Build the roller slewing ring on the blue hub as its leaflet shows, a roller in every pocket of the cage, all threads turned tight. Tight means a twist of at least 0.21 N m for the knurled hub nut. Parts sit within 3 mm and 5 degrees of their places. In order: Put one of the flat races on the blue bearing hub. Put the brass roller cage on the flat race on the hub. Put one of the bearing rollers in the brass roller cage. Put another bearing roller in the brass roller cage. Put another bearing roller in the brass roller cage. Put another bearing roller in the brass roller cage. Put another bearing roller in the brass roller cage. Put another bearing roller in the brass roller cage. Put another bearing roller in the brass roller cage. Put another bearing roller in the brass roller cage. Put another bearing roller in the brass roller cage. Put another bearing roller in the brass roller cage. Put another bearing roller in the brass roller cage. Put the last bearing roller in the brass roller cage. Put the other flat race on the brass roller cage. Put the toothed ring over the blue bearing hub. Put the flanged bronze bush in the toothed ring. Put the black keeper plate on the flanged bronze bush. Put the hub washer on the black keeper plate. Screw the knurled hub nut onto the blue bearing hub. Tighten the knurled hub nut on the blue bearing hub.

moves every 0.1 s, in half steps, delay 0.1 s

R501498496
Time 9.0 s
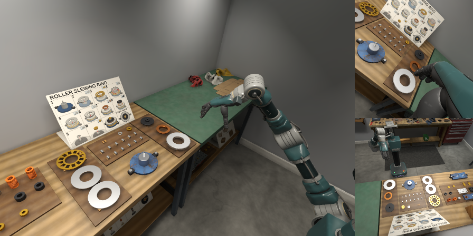C534 R554611412500600501418500557096t515488623i521606624m504606625r487607622l472604602e637617402

hold
R501492496e498494499
R501484496e497486501
R501476496e499478502
R501472496e499472502
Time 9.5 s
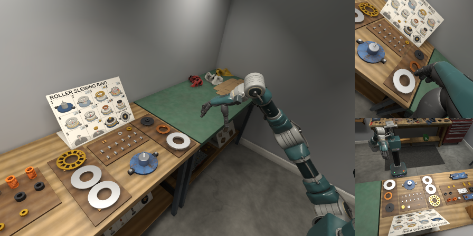C534 R554608412500600500418500557096t515488623i521606624m504606625r487607622l472604602e637614402

R501464498e500466500
R501456496e498460499
R499450496e497454497
R499446496e496450494
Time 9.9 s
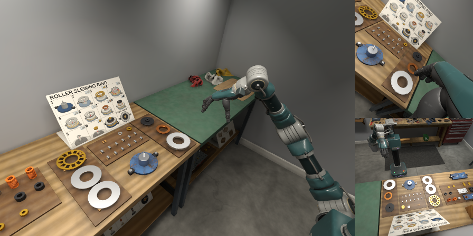C534 R554600412500600500418500557096t515488623i521606624m504606625r487607622l472604602e637605402

R501444496e496448492
R501450496e497454497
R501452496e499456497
R501456498e498458499
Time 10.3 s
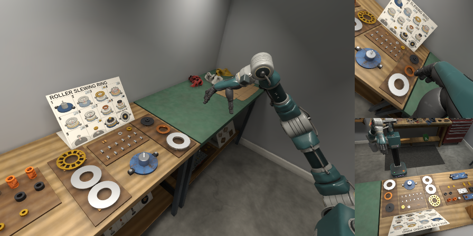C534 R554590412500600500418500557096t515488623i521606624m504606625r487607622l472604602e636595401

R501458496e499460502
R501458496e499460502
R501454496e498458499
R501456496e498458499
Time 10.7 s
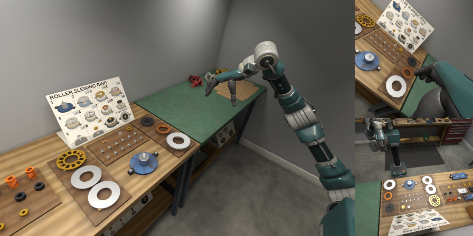C534 R554581412500600500418500557096t515488623i521606624m504606625r487607622l472604602e636586401

R499458496e497460501
R501456496e497458501
R501456496e499458502
R501454496e498456499
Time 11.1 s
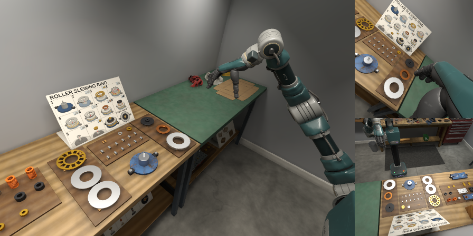C534 R554571412500600500418500557096t515488623i521606624m504606625r487607622l472604602e636577401

R501454496e498456499
R501452496e499456497
R501456496e498458499
R501458496e498458499
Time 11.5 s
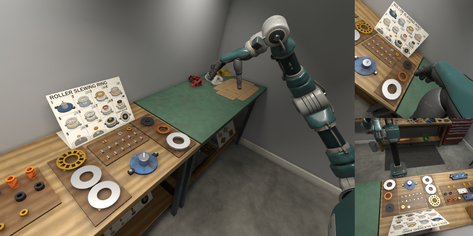C534 R554562412500600500418500557096t515488623i521606624m504606625r487607622l472604602e636568401

R501458496e498460499
R501458496e498460499
R501458496e497462501
R499456496e498458499
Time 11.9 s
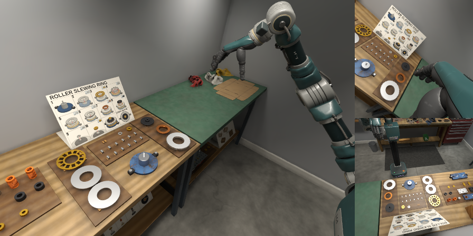C534 R554553412500600500418500557096t515488623i521606624m504606625r487607622l472604602e636559401

R501458496e499458502
R502456494e500458500
R501456496e498460499
R501454496e496458499
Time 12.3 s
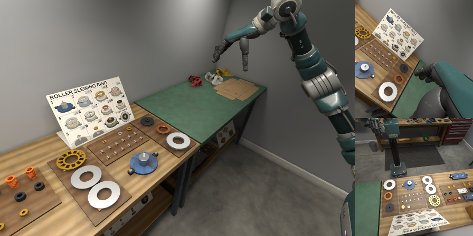C534 R554545412500600500418500557096t515488623i521606624m504606625r487607622l472604602e636550401

R499458496e497458501
R501456496e499458502
R501456496e500458500
R502456494e498458499
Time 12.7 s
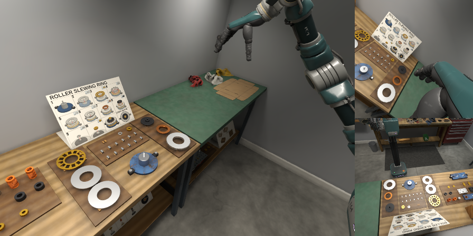C534 R554535412500600500418500557096t515488623i521606624m504606625r487607622l472604602e636541401

R502456494e498458499
R501456496e498458499
R501458496e497460501
R501458496e499460502
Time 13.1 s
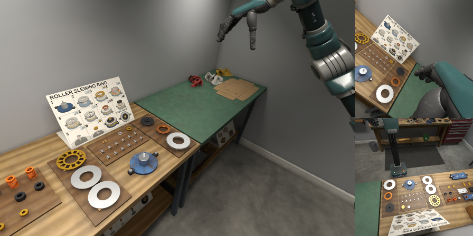C534 R554527412500600500418500557096t515488623i521606624m504606625r487607622l472604602e636532401

R501462496e500462506
R501470496e501468509
R501478496e500478506
R501484496e497486501
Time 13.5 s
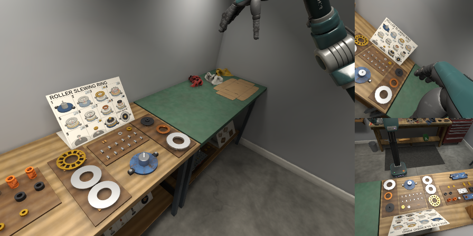C534 R554520412500600500418500557096t515488623i521606624m504606625r487607622l472604602e637525403

Re496492499
hold
hold
hold
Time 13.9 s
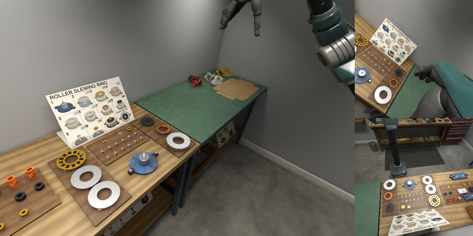C534 R554518412500600500418500557096t515488623i521606624m504606625r487607622l472604602e637524403

hold
B503502500
B508505499
B514509498
B519512497
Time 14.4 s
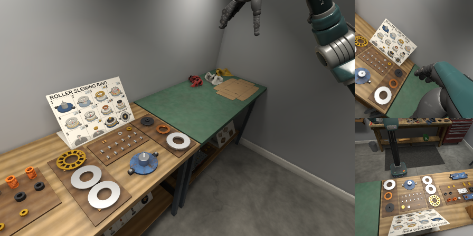C534 R552518413500600500418500557096t515488623i521606624m504606625r487607622l472604602e633524403

B524515497
R499498496 B529518496
B533521496
B537523495
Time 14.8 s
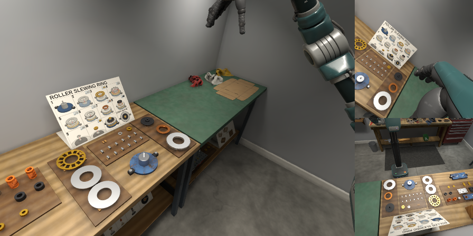C534 R539518415500600500418500558096t515488623i521606624m504606625r487607622l472604602e621524403

B540525495
B544527494
B547529494
B549531493
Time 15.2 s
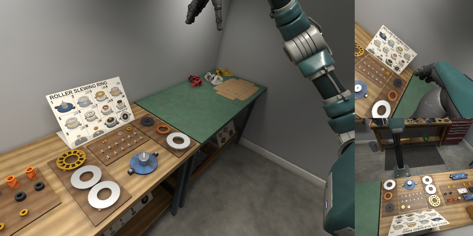C534 R520518418500600500419500559096t515488623i521606624m504606625r487607622l472604602e602524405

B551532493
B553533493
B554533493
B554534493
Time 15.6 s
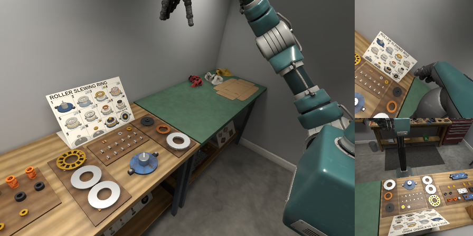C534 R496518422500600500421500561096t515488623i521606624m504606625r487607622l472604602e578524408

B553534493
B553533493
B552532493
B551531493
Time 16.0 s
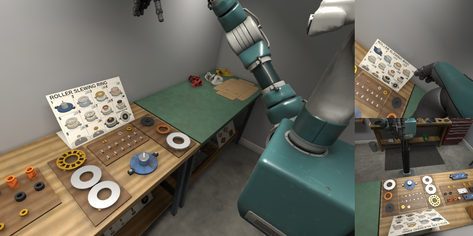C534 R473518427500600500422500562096t515488623i521606624m504606625r487607622l472604602e555524411

B548530493
B545529494
B542527494
B539524495
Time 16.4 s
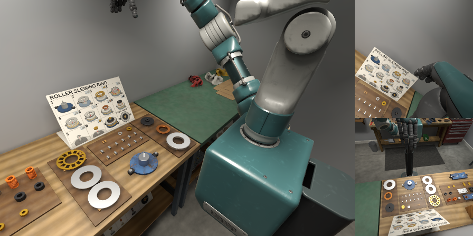C534 R452518431500600500423500564096t515488623i521606624m504606625r487607622l472604602e534524414

B535522495
B531519496
B526517496
B522513497
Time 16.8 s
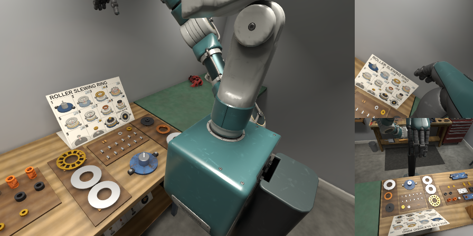C534 R438518435500600500424500565096t515488623i521606624m504606625r487607622l472604602e520524417

B516510498
B511507499
B506504499
hold
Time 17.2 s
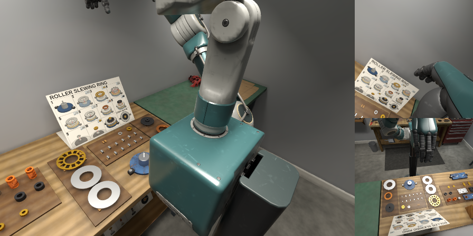C534 R433518436500600500424500565096t515488623i521606624m504606625r487607622l472604602e514524418

hold
hold
hold
hold
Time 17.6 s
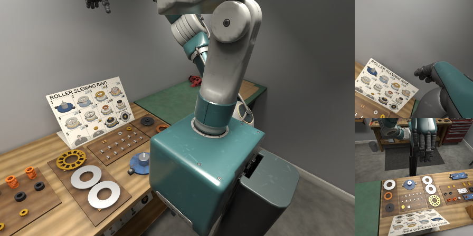C534 R433518436500600500424500565096t515488623i521606624m504606625r487607622l472604602e514524418

hold
R499500496
R496504492497500503500
R489510488492500506500
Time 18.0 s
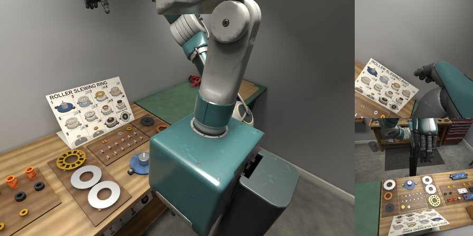C534 R432518436499600500424500565096t515488623i521606624m504606625r487607622l472604602e514525418

R481518486487500508500
R473524481482500511500e498516512
R466530476477502514500e500518515
R464532469472502516500e499524516
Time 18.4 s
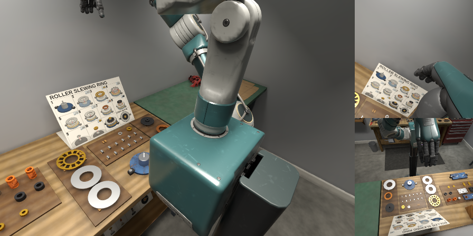C534 R426523433492599487424502565096t515488623i521606624m504606625r487607622l472604602e514528420

R461538464465504518500e499534523
R458542459457506518500e499536523
R456542452450506518500e498540525
R458542447443508515500e500544525
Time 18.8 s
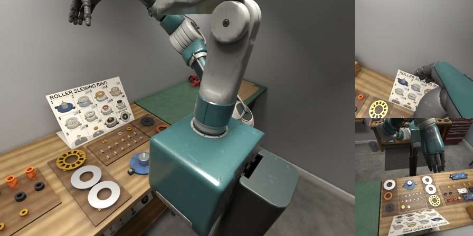C534 R417532424479589460426512566096t515488623i521606624m504606625r487607622l472604602e514535425

R462540442434512515500e502550528
R465538438427514512500e505554529
R469534440420516508500e503558528
R473530441411518501500e510560526
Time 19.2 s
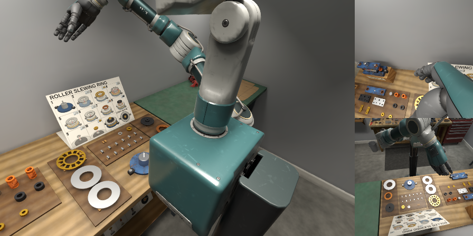C534 R409538411467556424430539560096t515488623i521606624m504606625r487607622l472604602e515545431

R478526445403520494500e513564525
R482522452397522488500e511568525
R483520461390522482500e516570522
R484520472386524476500e517570520
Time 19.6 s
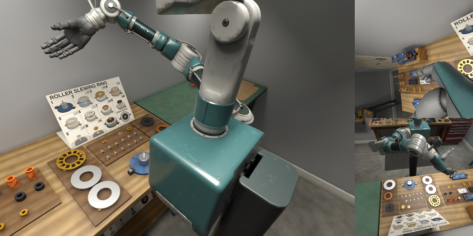C534 R404541401455496411441576526096t515488623i521606624m504606625r487607622l472604602e518558436

R483524482382524468500e512572516
R479528493378524463500e511574512
R472542502375524458500e508572507
R466556508374524453500
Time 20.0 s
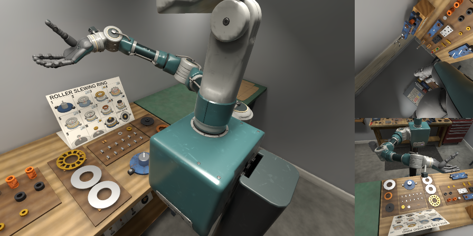C534 R399545401433445450461583460096t515488623i521606624m504606625r487607622l472604602e521572439

R463568509376524454500
R463580505382526456500
R466590502389526458500
R469596498395526460500
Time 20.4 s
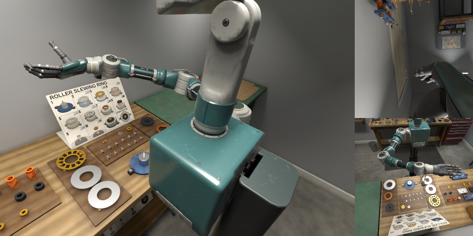C534 R390561406412453512469536412096t515488623i521606624m504606625r487607622l472604602e520585437

R477602495400528464500e483564480
R485606489404530465500e484562478
R497610484405530468500e486558477
R507616479407532468500e487556475
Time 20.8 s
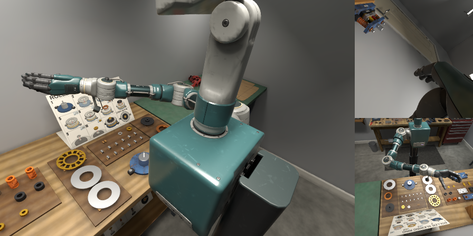C534 R387585406412499548453481414096t515488623i521606624m504606625r487607622l472604602e517598433

R517616474412534472500e490554474
R525616468416534473500e490550474
R532612464420536474500e492548472
R540608460424538474500e493548470
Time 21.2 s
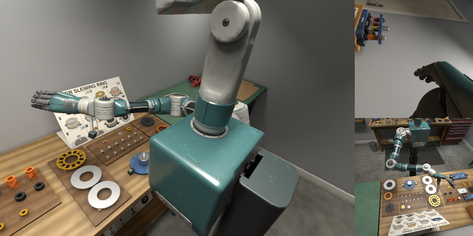C534 R392611400430547553429449452096t515488623i521606624m504606625r487607622l472604602e515609428

R548602456430540475500e495546471
R554594456436540477500e496542473
R556586455442540479500e498540474
R558578456448538479500e498536472
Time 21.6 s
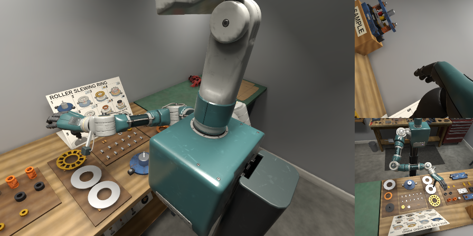C534 R403633391453580539414450499096t515488623i521606624m504606625r487607622l472604602e514618422

R558570456454538479500e498532472
R560562458460536481500e500530475
R558554462466534483500e501528477
R555544465469532484500e500526479
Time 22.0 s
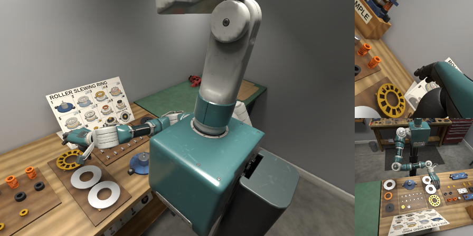C534 R416647383473594521413466535096t515488623i521606624m504606625r487607622l472604602e515625417

R550536468475530486500e498522479
R545530470481526488500e500518481
R540526473483522488500e499514483
R533520477487518489500e500512487
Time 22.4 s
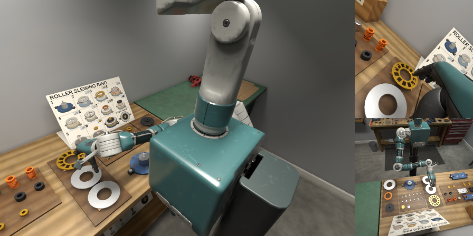C534 R426654376484598510419481556096t515488623i521606624m504606625r487607622l472604602e515629413

R526516483490514491500e499510489
R521510488494510494500e501508492
R513506492497508497500e499504496
R506502494
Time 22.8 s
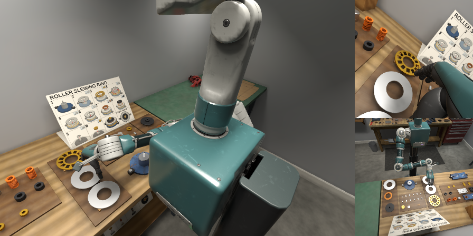C534 R431656374489599505424488563096t515488623i521606624m504606625r487607622l472604602e515631411

hold
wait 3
R502498494
hold
hold
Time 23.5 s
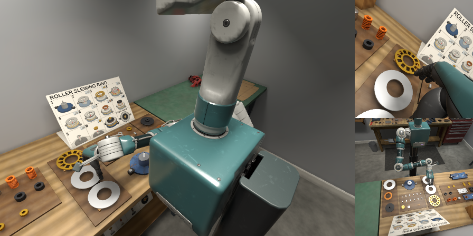C534 R431656373489599506424488564096t515488623i521606624m504606625r487607622l472604602e515631411

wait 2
Rt500497499i500504498m500502499
Rt499489495i500513494m500508496r500505498l500502499
Rt498482490i500520487m500517490r500511493l499507495
Rt502480486i500521485m500518487r500520486l498515488
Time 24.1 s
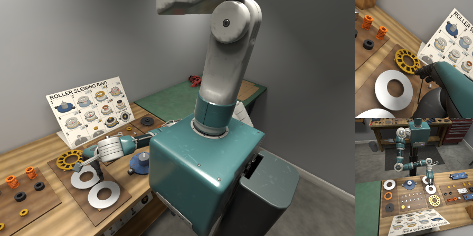C534 R432656373489599506424488564096t514478619i521616620m504614621r487611619l472606601e515631411

Rt500486488m500512490r500515489l498517485
Rt500492492i500507493m500509492l499512488
Rt498497497r500507494
Rt499499499m500504497l499504495
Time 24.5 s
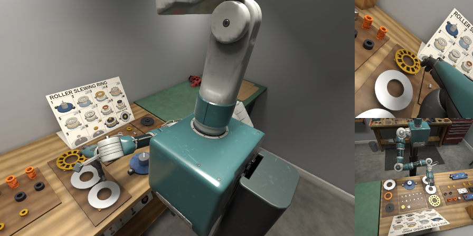C534 R432656373489599506424488564096t514464607i521629608m504629609r487627608l471621589e515631411

R499504496t501502502i500496504m500497503r500497503l500499501
R500522494t501504504i500494505m500495504r500495504
R502546492t501505504i500494505m500495504r500495504l501498502
R503572490i500498501m500499500r500498502
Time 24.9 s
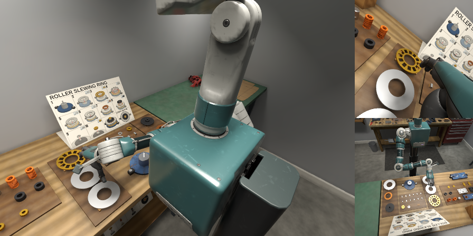C534 R431661373489599505424488564096t515467610i521625612m504626612r487625609l471618591e516633410

R501584490t500507504i500495503m500498501
R501576490t500500501i500499501m500498502e517518487
R503556490501500503500t500502502i500497502m500499501e511512493
R502530494t500510505i500493503m500496501
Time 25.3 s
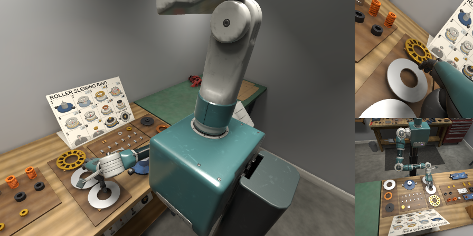C534 R432676371489599506424488564096t515471613i521622614m504624614r487624611l472618592e520637407

Rt500500499i500501499m500500501
Rt500497498
Rt500494497m500501500
R501502498
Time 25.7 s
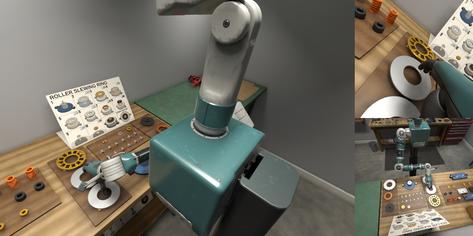C534 R432677371488599506424487564096t515471613i521622613m504623615r487624611l472618591e520637407

R501514498
R501528496
R509524490
R516512484
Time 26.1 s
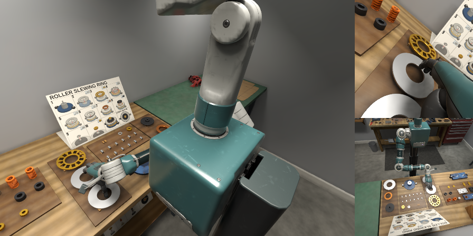C534 R432681371488599506424487564096t515470613i521623613m504623614r487624611l472618591e522639406

R521504480
R524502476
R524500476t500498498
R522498478t500497498e505502497
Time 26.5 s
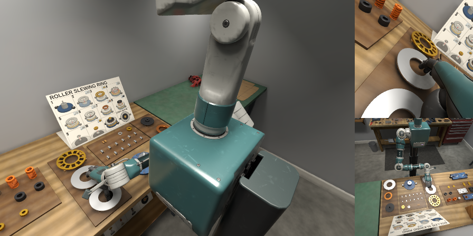C534 R437682367488599506424487564096t515472614i521623613m504623614r487624611l472618591e524641404

R515498486
hold
R501500498t501497498
hold
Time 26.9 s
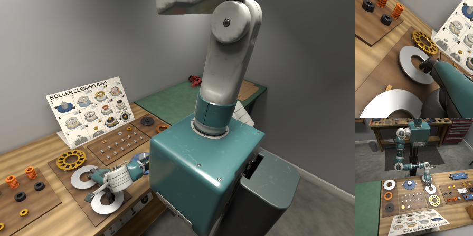C534 R439682365488599506424487564096t515470613i521623613m504623614r487624611l471618591e524640404

hold
hold
Rt500499499
R501496496
R502482494
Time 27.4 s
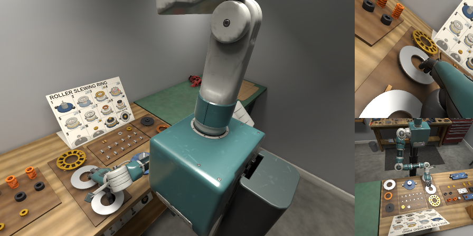C534 R439682365488599506424487564096t515469612i521623613m504623614r487624611l471619591e524640404

R507470490499500497500
R527476467497500495500
R549494446497500495500t500501501e506514481
R551506445497500495500e509516480
